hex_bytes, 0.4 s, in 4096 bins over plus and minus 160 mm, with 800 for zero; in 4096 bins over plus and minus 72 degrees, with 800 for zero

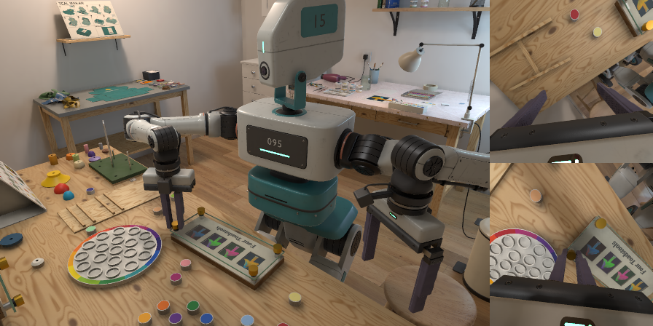R -213 562 794, 0 100 0, 99 0 -13, 21. L 270 492 500, 0 100 1, -31 -2 95, 128. Base. Camera 617, -1 43 90, 100 3 0

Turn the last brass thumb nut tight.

7FC8048027F8807D3CE7E800800800800800800000800800800
